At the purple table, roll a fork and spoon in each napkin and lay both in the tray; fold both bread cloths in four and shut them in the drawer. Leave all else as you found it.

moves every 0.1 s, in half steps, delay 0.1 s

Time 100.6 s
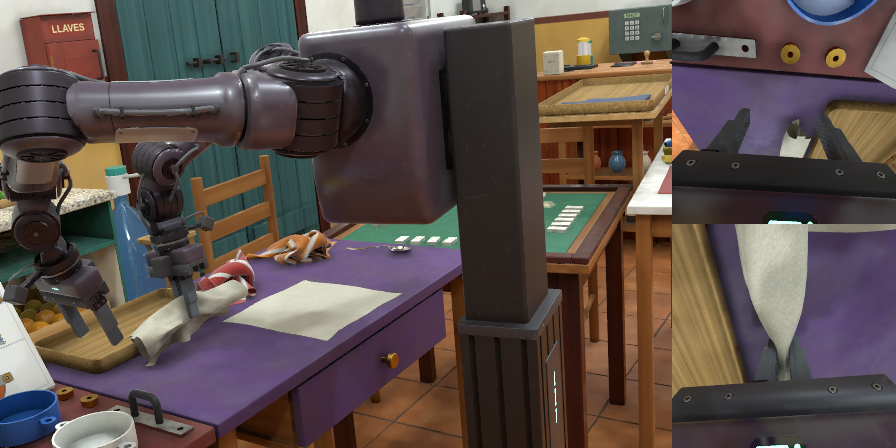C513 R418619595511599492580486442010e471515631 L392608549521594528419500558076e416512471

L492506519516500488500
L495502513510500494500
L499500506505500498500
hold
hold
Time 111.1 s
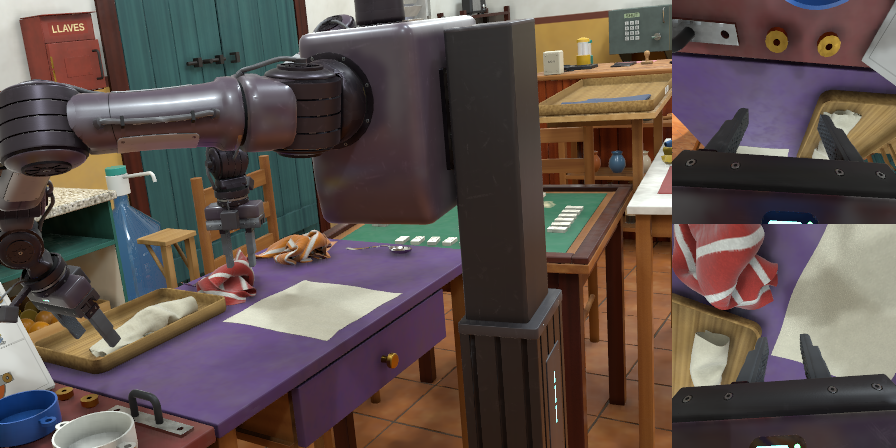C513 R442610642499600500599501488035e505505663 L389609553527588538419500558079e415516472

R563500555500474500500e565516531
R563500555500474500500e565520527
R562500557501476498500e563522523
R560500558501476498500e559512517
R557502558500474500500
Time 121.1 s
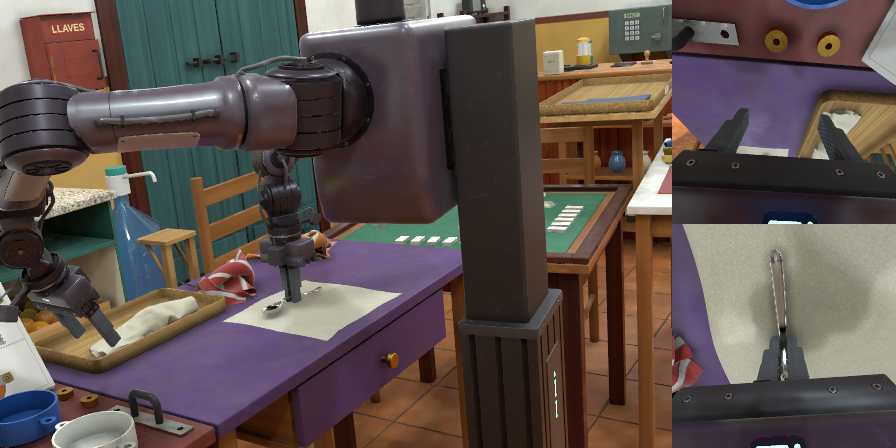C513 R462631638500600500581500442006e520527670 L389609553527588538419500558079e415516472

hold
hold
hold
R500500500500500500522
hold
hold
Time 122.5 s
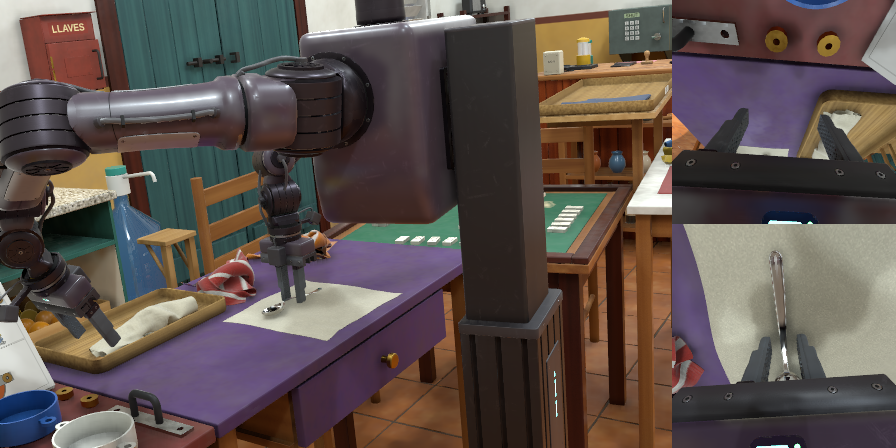C513 R463631638500600499581499442028e520527670 L390609553527588538419500558079e415516472

R503468499
R500450500502500501500
R498438504
R488442518504500502500
R475456537504502505500
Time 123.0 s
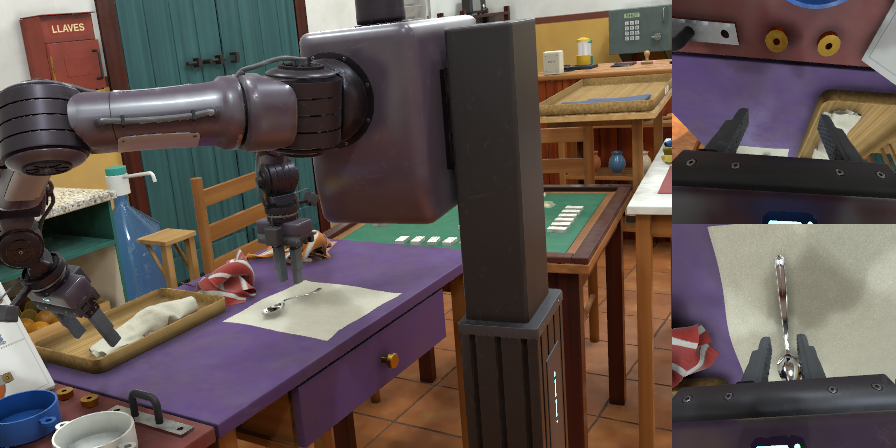C513 R462620639499600501581501442028e523523670 L390609553527588538419500558079e415516472

R465468552503502506500
R457478563505502507500e492486498
R455482566507502508500e484486496
R455482566507502508500
R456482565507502508500
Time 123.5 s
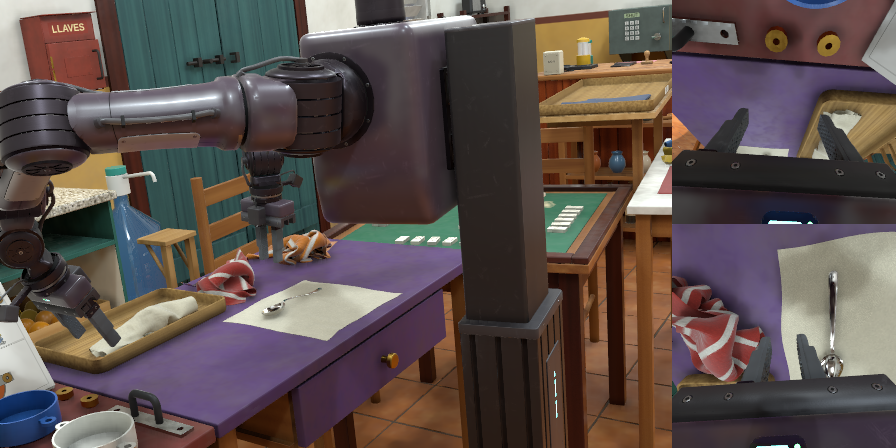C513 R449612658492600506580510440028e522518670 L389609553527588538419500558079e415516472

R456480565507502508500
R455480566509502509500
R453482565508502511500
R455484566506502510500
R456486565507502508500
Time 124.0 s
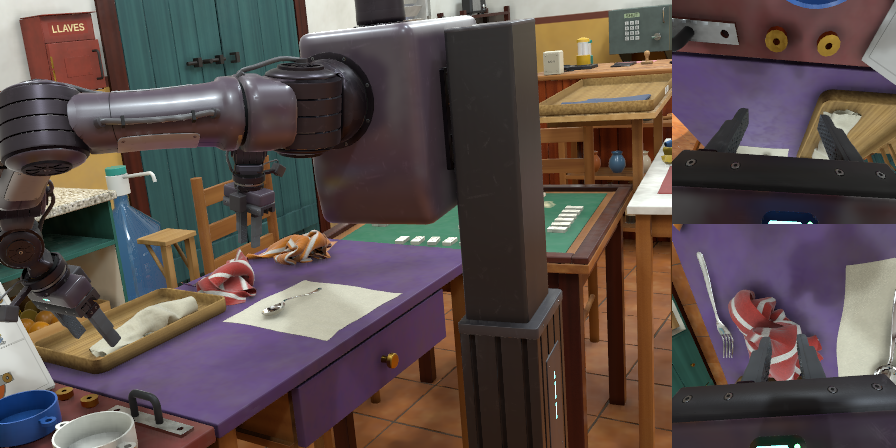C513 R436607677484598512577520440028e518518669 L390609553527588538419500558079e415516472

R452498558506500506500
R451510553503500504500e443504480
R450524550
R447530546502500501497
R452536542502500501500
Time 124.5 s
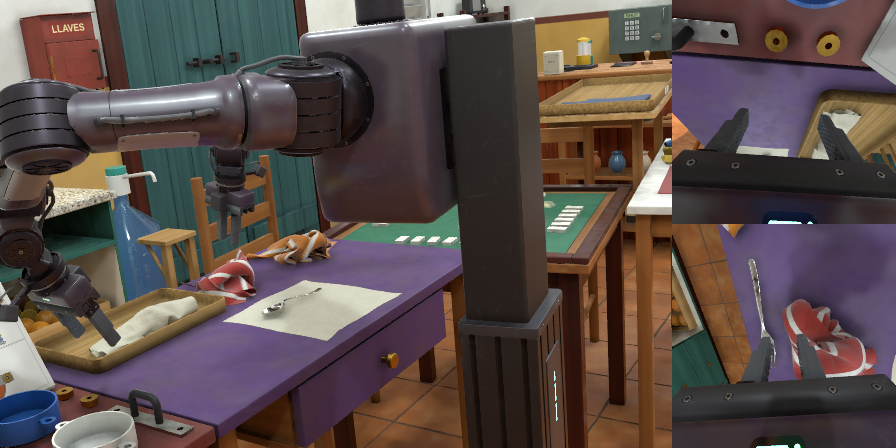C513 R424611691482597514576523440028e508519666 L389609553527588538419500558079e415515472

R455532537
R466524529
R479516518
R491506509
hold
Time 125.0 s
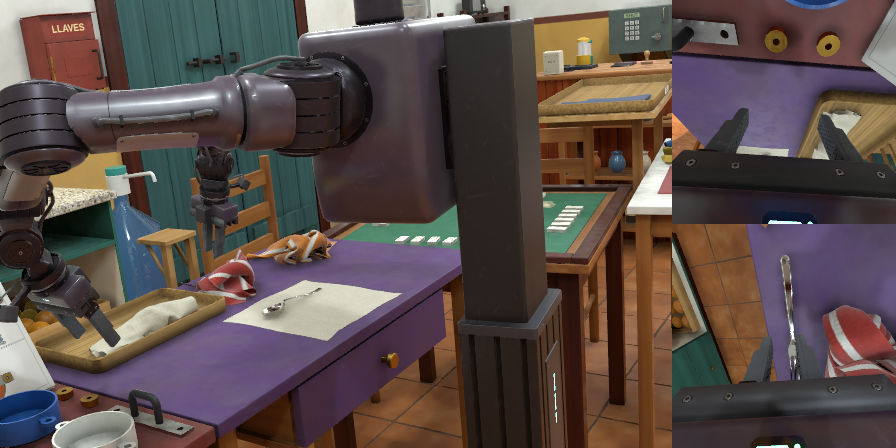C513 R413618699482597515576524440025e490527655 L389609553527588538419500558079e415515472

hold
hold
hold
hold
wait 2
R507498495
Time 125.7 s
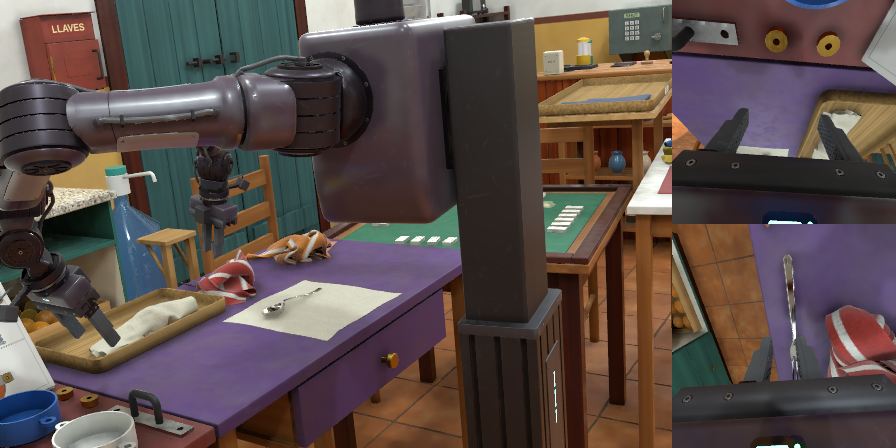C513 R413618700481597515576524440025e489527654 L389609553527588538419500558079e415515472

R510498494
hold
hold
hold
R504506497
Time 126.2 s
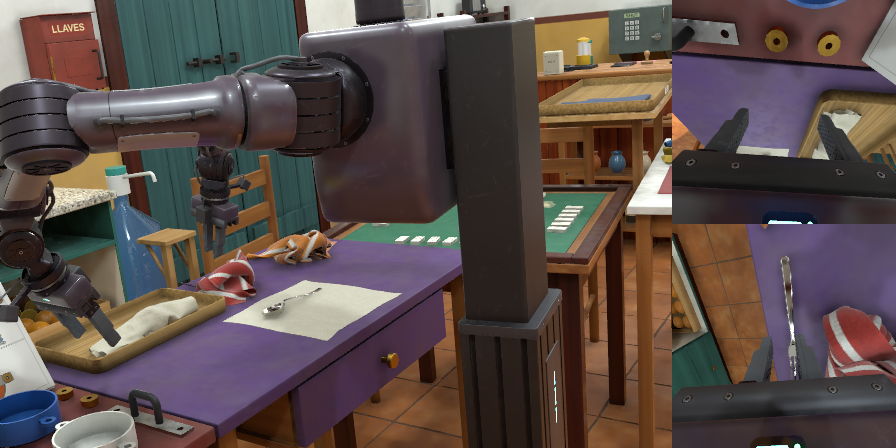C513 R414618699481597515576524440025e490527655 L390609553527588538419500558079e415515472

R504516497
R504526497500498500500
R504534497
R504538497502498501500
R505536496
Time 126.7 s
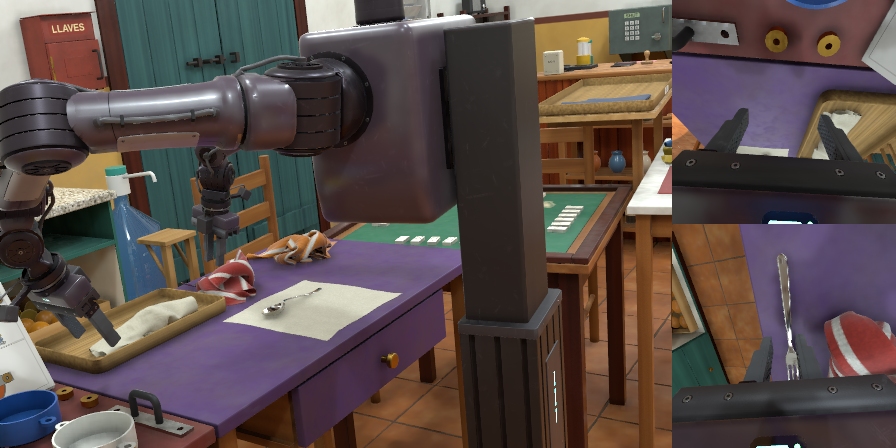C513 R413625699481597515577524441025e487531652 L389609553527588538419500558079e415515472

R505528496499498502500
R505520496
hold
hold
hold
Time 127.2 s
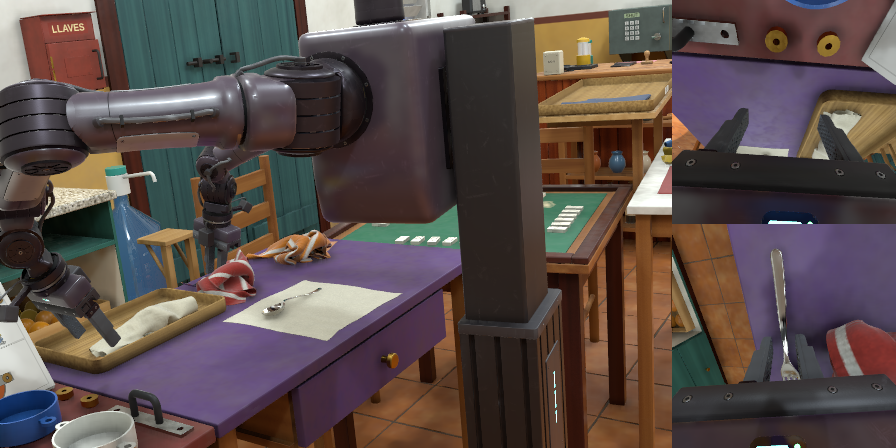C513 R413631699481597515578524442025e484537647 L389609553527588538419500558079e415515472

hold
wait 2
R509498496
hold
hold
R507496495
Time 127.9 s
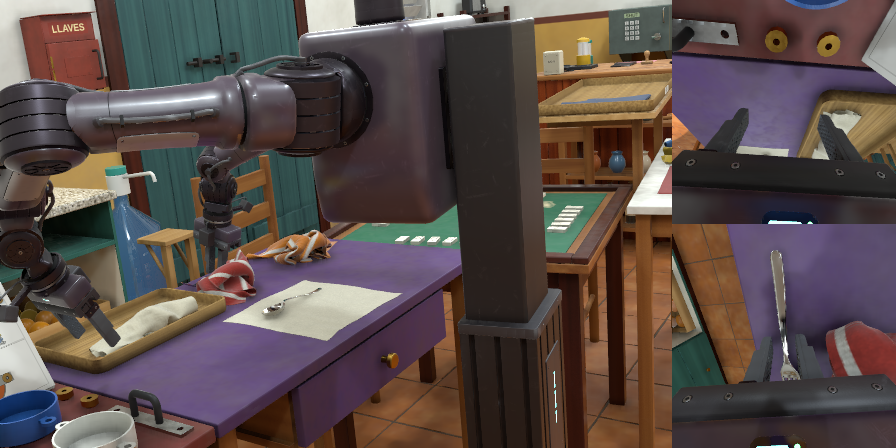C513 R413631700480597515577524442025e485537648 L389609553527588538419500558079e415515472

hold
hold
R507498495500500500475
hold
hold
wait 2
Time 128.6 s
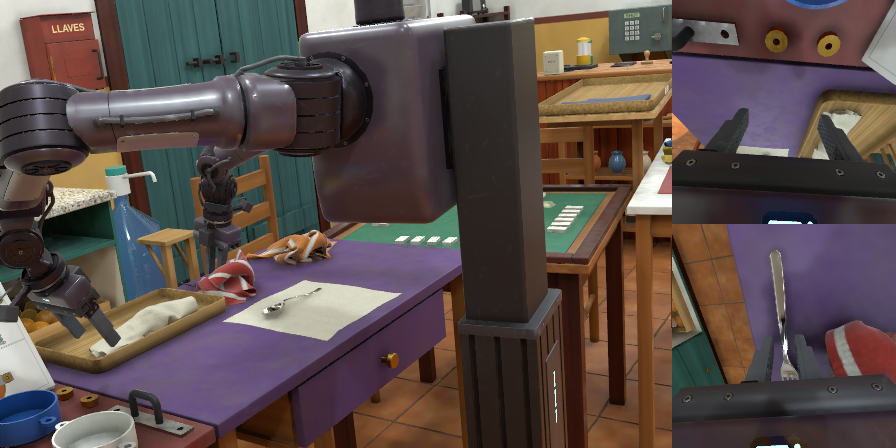C513 R413631699481597514577524442016e485537648 L389609553527588538419500558079e415515472

hold
hold
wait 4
R506498497
R506500497
R507500495
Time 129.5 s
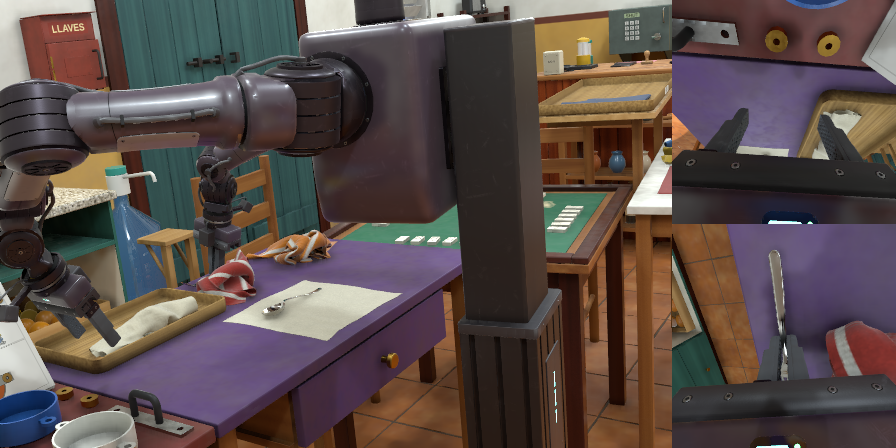C513 R413631700481597514578524442006e484537648 L390609553527588538419500558079e415515472

hold
hold
R509486496
R512468495
R515444497
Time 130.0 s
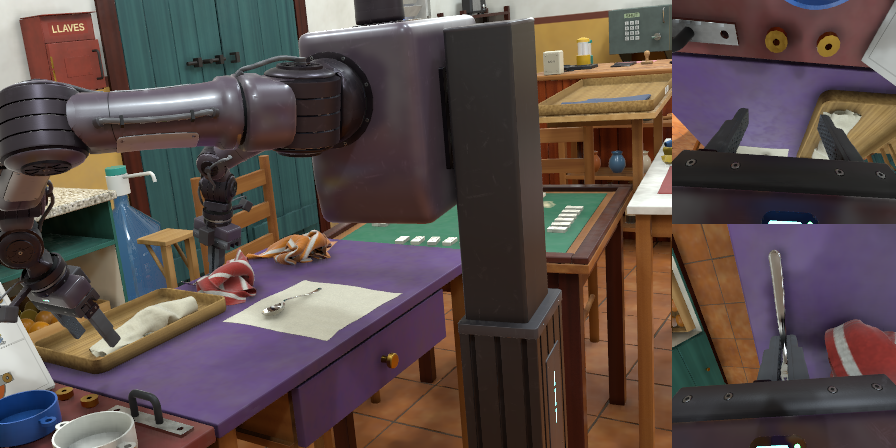C513 R413628699481597515578524442006e487534651 L389609553527588538419500558079e415515472

R519430494500498500500
R527426488
R537430479e549450540
R547440469498500499500
R554448459
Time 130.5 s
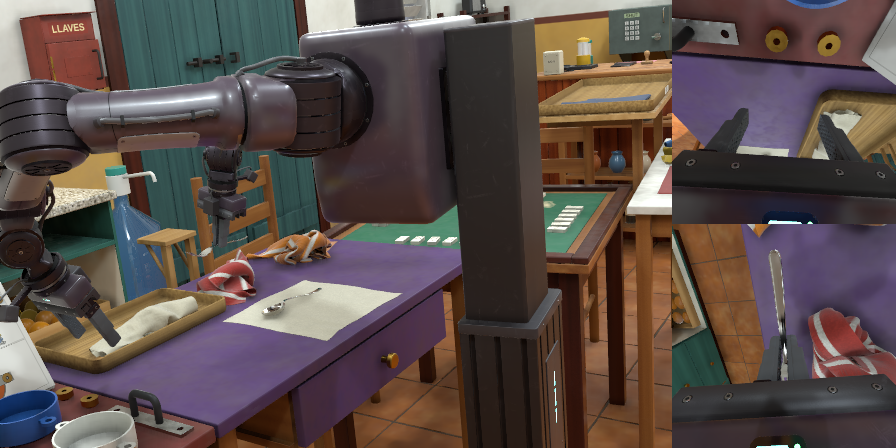C513 R420611696480597515578525442006e499523662 L390609553527588538419500558079e415516472

R553464449
R551480441
R549492436
R549500431
R548504428500498500500e532500508
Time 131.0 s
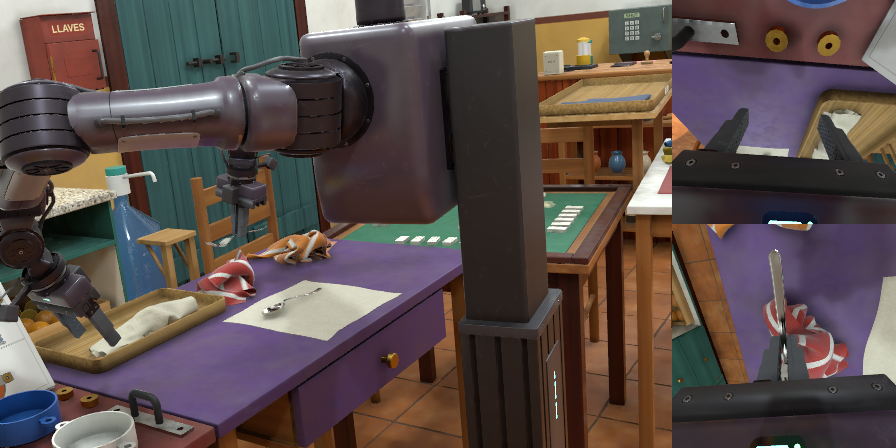C513 R434605681481597515578524442006e518517669 L390609553527588538419500558079e415516472

R548504428e528500506
R548502428e525498504
R548502428
R548504428
R549506431498498499500
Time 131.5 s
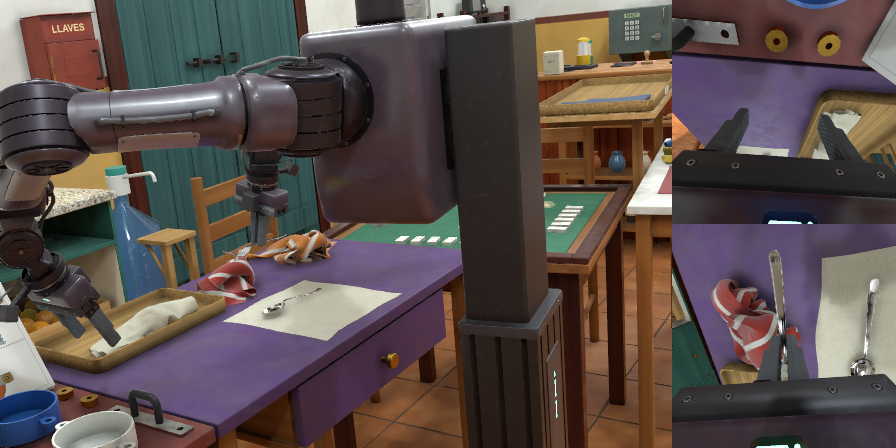C513 R447606661480597515578525443006e528517671 L390609553527588538419500558079e415516472

R548512433
R548520437
R548534442
R547544448
R537552461
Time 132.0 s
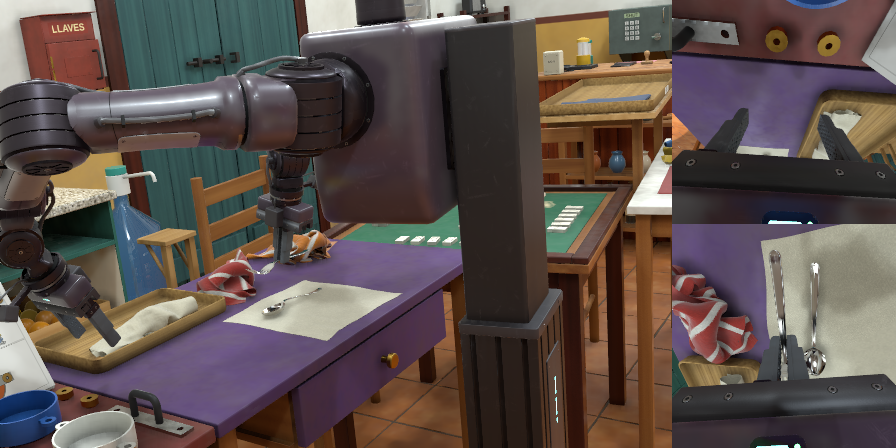C513 R461614642481597514579524444006e532522672 L390609553527588538419500558079e415516472

R523554474e487514500
R513548484e483510498
R505534496e490514497
R503518499
hold
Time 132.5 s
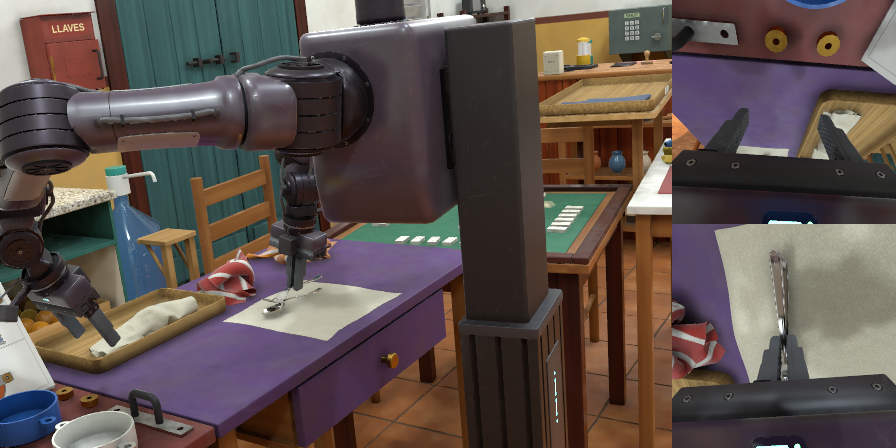C513 R464625639481597514579524443006e530525671 L389609553527588538419500558079e415515472

hold
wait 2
R500498500
R497498501
R497498501
hold
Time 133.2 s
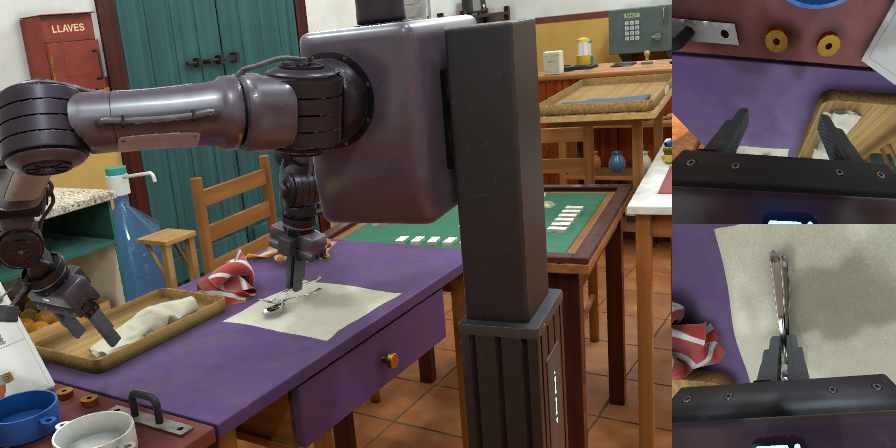C513 R463625639481597514579524444006e530525671 L390609553527588538419500558079e415516472

hold
R502504501
R502508501
R503510499502500501500
R502508501
R502504501
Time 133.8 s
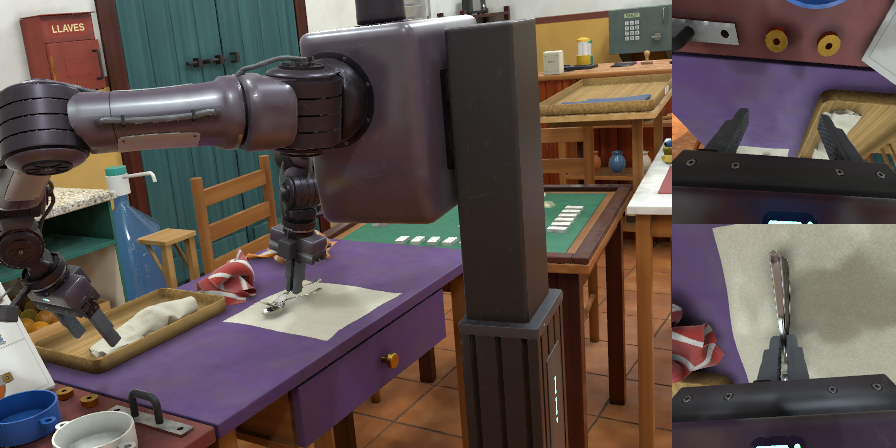C513 R463627639480597514579524444006e529526671 L390609553527588538419500558079e415516472

hold
hold
R501500498500500500522
hold
hold
hold
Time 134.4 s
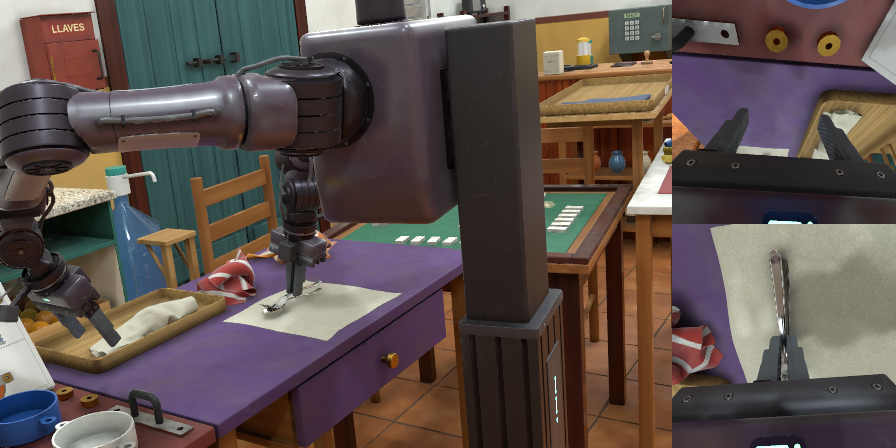C513 R463628639480597515579524444008e529526671 L390609553527588538419500558079e415516472

hold
R503498499
hold
hold
hold
